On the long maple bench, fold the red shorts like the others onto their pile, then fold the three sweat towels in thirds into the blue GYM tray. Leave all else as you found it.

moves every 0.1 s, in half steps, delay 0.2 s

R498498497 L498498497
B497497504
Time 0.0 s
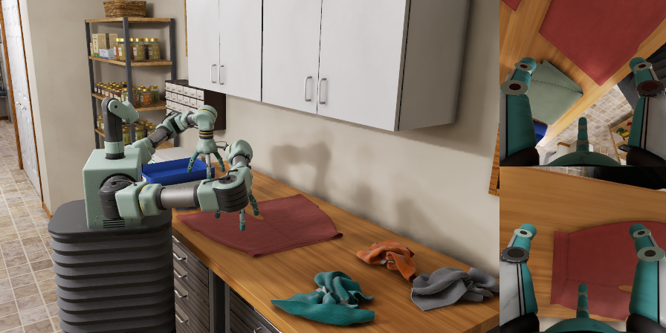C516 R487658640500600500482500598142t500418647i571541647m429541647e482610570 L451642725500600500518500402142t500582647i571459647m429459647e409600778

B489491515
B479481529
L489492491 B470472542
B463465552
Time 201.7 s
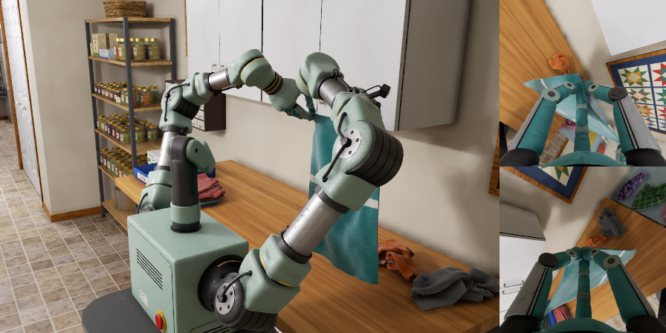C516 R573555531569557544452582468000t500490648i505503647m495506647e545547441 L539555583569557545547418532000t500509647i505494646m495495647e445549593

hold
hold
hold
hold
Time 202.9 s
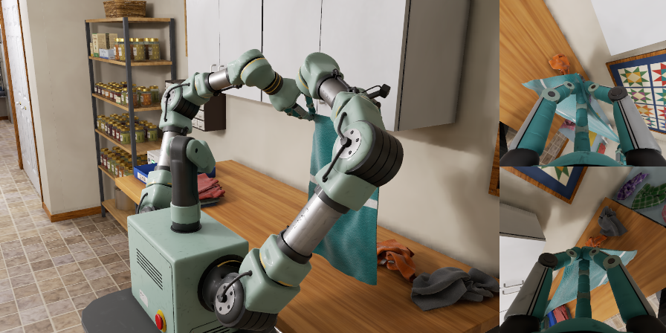C516 R573555531569557544452582468000t500490648i505503647m495506647e545547441 L539555583569557545547418532000t500509647i505494646m495495647e445549593

hold
hold
hold
hold
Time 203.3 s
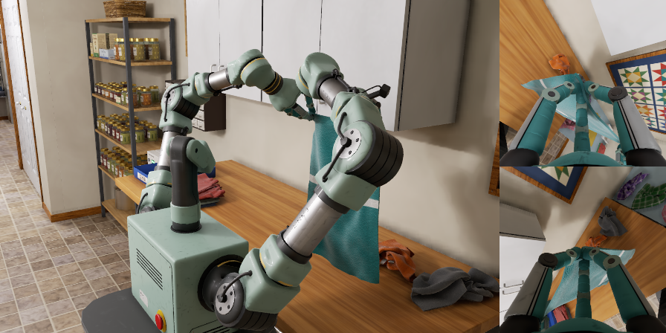C516 R573555531569557544452582468000t500490648i505503647m495506647e545547441 L539555583569557545547418532000t500509647i505494646m495495647e445549593

hold
hold
hold
hold
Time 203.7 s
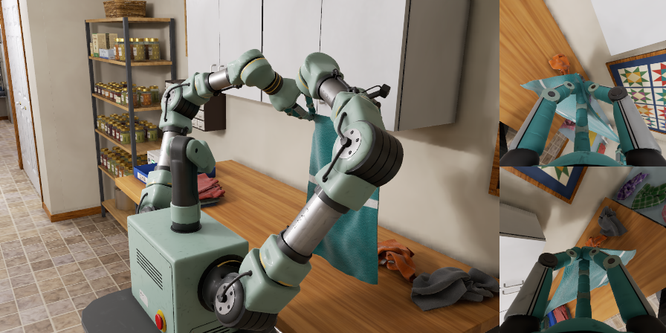C516 R573555531569557544452582468000t500490648i505503647m495506647e545547441 L539555583569557545547418532000t500509647i505494646m495495647e445549593

hold
B500504500
B501510500
B501517500
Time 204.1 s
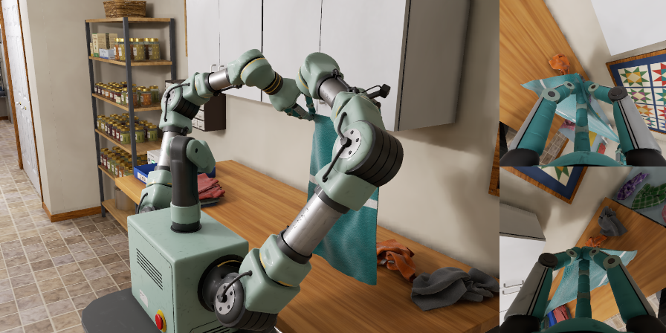C516 R573555531569557544452582468000t500490648i505503647m495506647e545547441 L539555583569557545547418532000t500509647i505494646m495495647e445549593

B501524500
B502531500
R490496507 B502537500
B502543500
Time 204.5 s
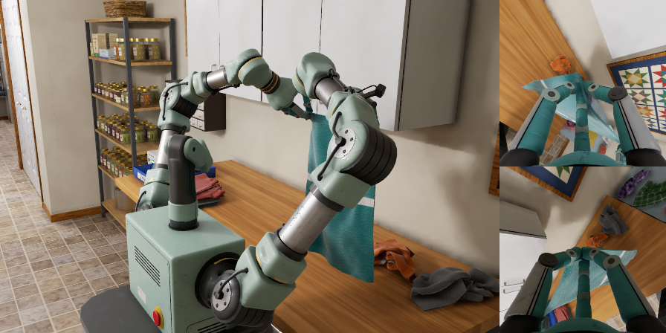C516 R570555536569557545452582468000t500490648i505503647m495506647e541547447 L536555588568557545548418532000t500509647i505494646m495495647e441549599

B503548500
B503552500
B503556500
B503560500
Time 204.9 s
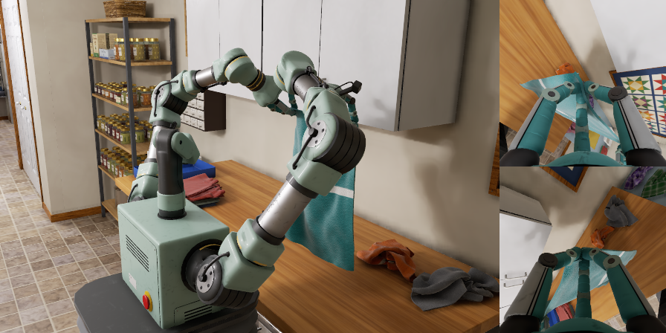C516 R560555552569557545452582468000t500490648i505503647m495506647e532547463 L526555604569557545547418532000t500509647i505494646m495495647e432549614

B504563500
B504565500
B504566500
B504567499
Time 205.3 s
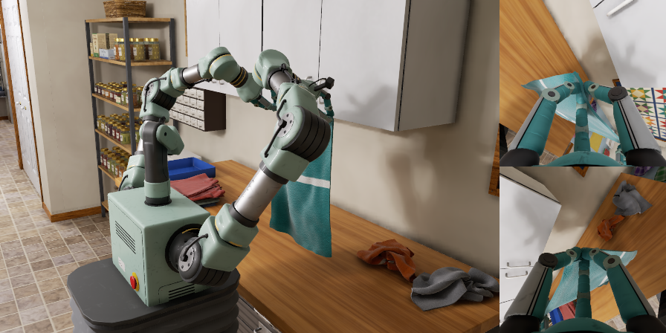C516 R548555574569557545452582468000t500490648i505503647m495506647e519547485 L514555626568557545547418532000t500509647i505494646m495495647e419549636

B504567499
B504567500
B504565500
B503563500
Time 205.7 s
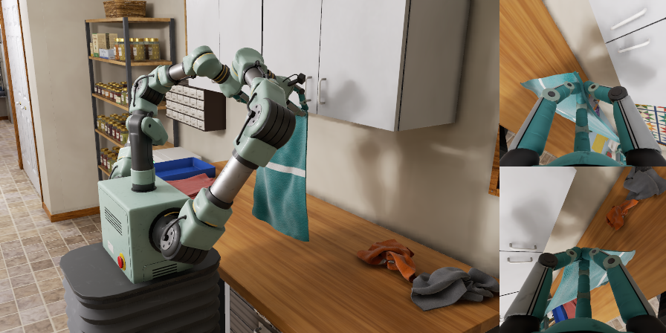C516 R533555600569557544452582468000t500490648i505503647m495506647e505547510 L499555652569557545547418532000t500509647i505494646m495495647e405549662

B503560500
B503557500
B503553500
B503549500
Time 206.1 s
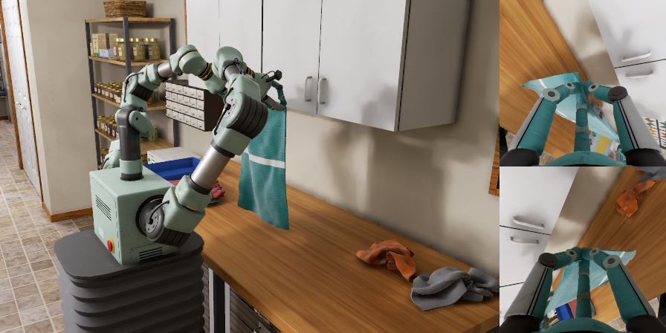C516 R519555624569557544452582468000t500490648i505503647m495506647e491547534 L485555676569557545547418532000t500509647i505494646m495495647e391549686

B503543500
B502537500
B502532500
L500496490501500502500 B502526500
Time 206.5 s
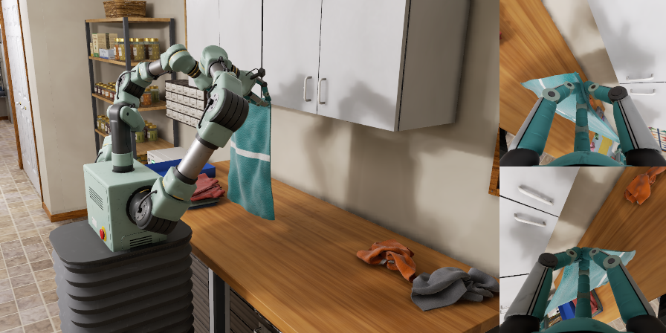C516 R508555643569557544452582468000t500490648i505503647m495506647e480547552 L474555695569557545547418532000t500509647i505494646m495495647e381549704

B501519500
B500511500
B500505500
hold
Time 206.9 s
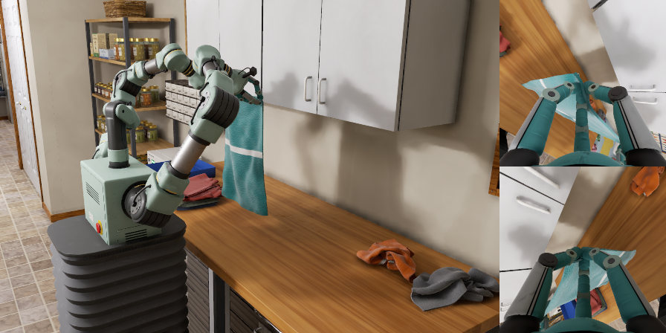C516 R502555653569557544452582468000t500490648i505503647m495506647e474548562 L468555705568557545548418532000t500509647i505494646m495495647e375549714

hold
hold
hold
hold
